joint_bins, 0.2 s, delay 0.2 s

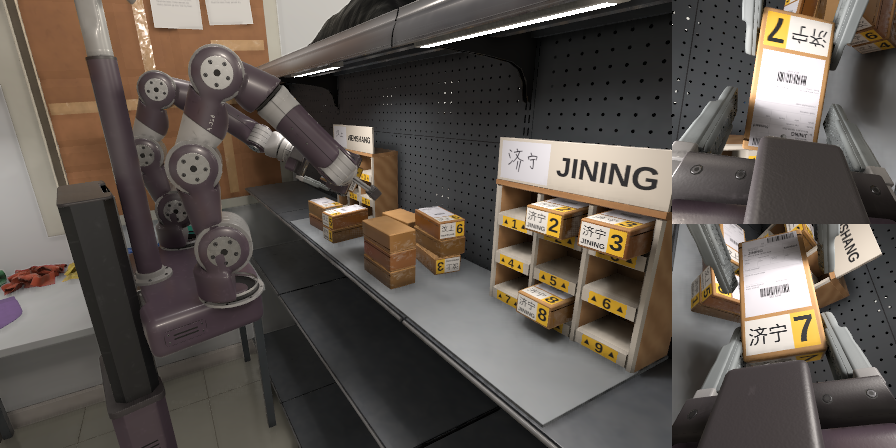R joints 19 -10 20 129 -84 -62 -21, 430 -109 229, 64 71 -29, 50 -10 86, 73. L joints -18 -19 28 118 -71 -29 -17, 429 -38 238, 61 -67 -42, -50 9 -86, 91. Torso joints 802. Base. Camera -146 -903 423, 53 79 -31, 82 -57 -6

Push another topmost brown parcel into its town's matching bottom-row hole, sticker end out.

154 130 129 131 133 131 145 191 132 128 100 155 148 121 129 247 128 128 128 128
